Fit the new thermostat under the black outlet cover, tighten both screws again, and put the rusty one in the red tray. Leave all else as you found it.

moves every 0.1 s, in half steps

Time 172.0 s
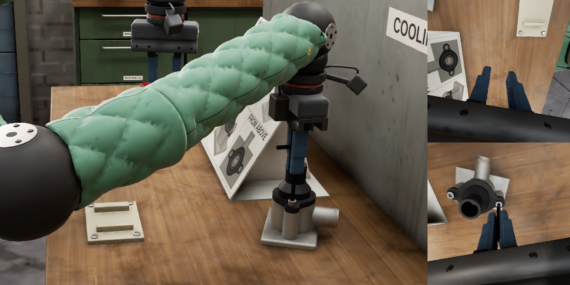C520 R535605503500600500525500403006e451570412 L481588546500600500400500502025e450537668

R497506500
hold
hold
R497500503500524500500
R497500503500550500500
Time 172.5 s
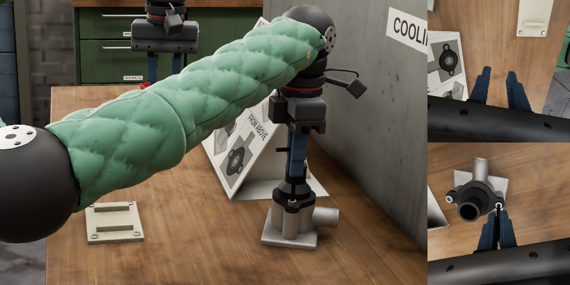C520 R535605503500600500513500401006e450570411 L481588546500600500400500502025e450537668

R497500503500580500500
R499502501500602500500e507506507
R499502501500612500500
R499502501500614500500
R499502501500614500500e507508507
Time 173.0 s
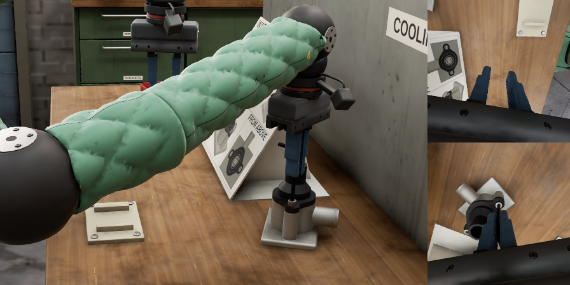C520 R535605503500600500429500430006e450571412 L481588546500600500400500502025e450537668

R499502501500616500500
R499504501500618500500
R499504501500616500500e505508506
R499504501500616500500
R499504501499616499500e508506509
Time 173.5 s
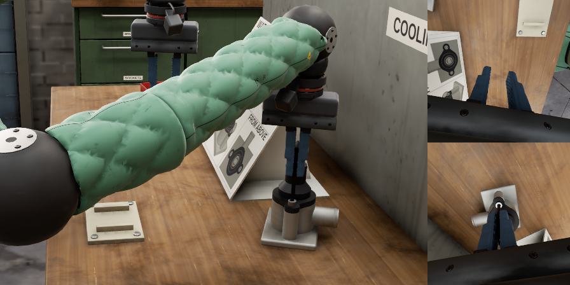C520 R535605503500600500404500527006e451571412 L481588546500600500400500502025e450537668

R499504501499614499500
R499506501500616500500e505506506
R499506501501614499500
R499506501500614500500
R499506501500610500500e505508506
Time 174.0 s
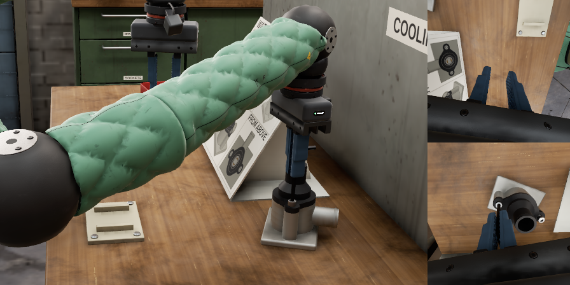C520 R535606503500600500474500597006e451572412 L481588546500600500400500502025e450537668

R499506501500600500500
R499508501500582497500
R499506501499564499500
R499506501500552500500
R499506501500548500500e504506504
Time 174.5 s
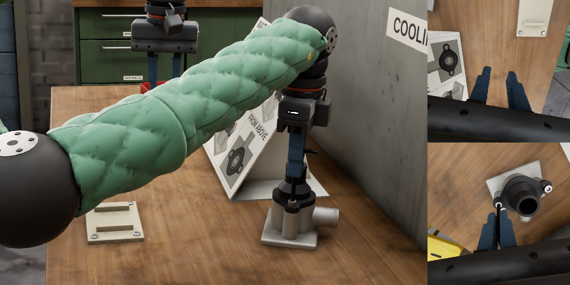C520 R535606503500600500536500593006e451572412 L481588546500600500400500502025e450537668

R497506500501548499500
R496506501499546499500
R497506503499546499500
R497506503500546500500
R499506501501546501500e505506506
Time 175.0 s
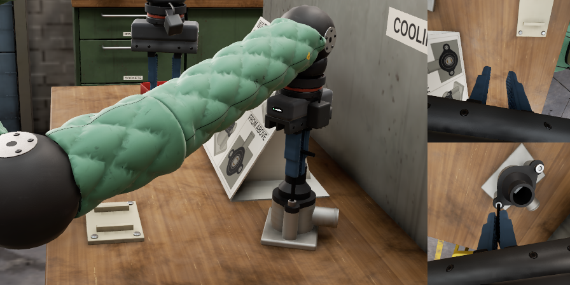C520 R535606503500600500571500571006e451572412 L481588546500600500400500502025e450537668

R499506501500546500500
R499506501500546500500
R497506503500546500500
R497506503501544499500
R497506503501532499500
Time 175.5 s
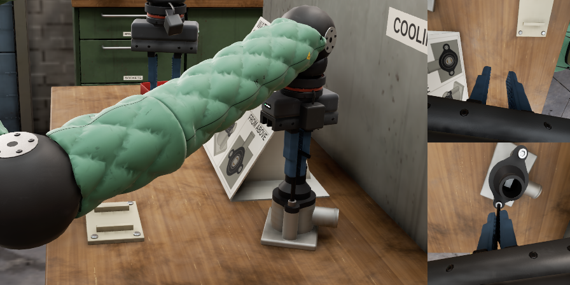C520 R535606503500600500592500539006e451573412 L481588546500600500400500502025e450537668

R499496501500486500500
hold
R497496500500490500500
hold
hold
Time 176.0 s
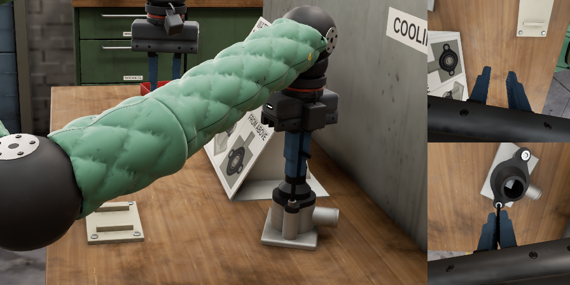C520 R535606503500600500588500547006e451573412 L481588546500600500400500502025e450537668

R497496500499492499500
R497494500499486499500
R499490501499488499500
R497486503
R497482503
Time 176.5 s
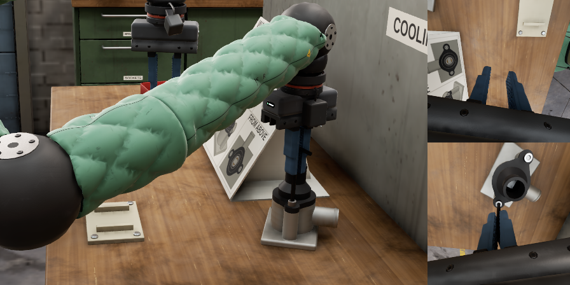C520 R535604503500600499585500553006e451573412 L481588546500600500400500502025e450537668

R496482501
R497486500
hold
hold
hold
R497480503500458500500
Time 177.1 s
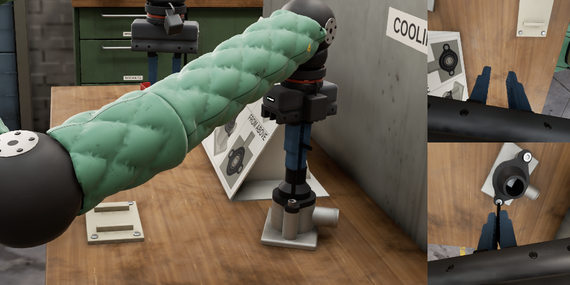C520 R535602503500600499585500553006e451572412 L481588546500600500400500502025e450537668

R497462503500416500500e509492510
R497452503500392500500e512484510
R497452503500388500500e514482512
R497456506499386501500
R501454510499386501500
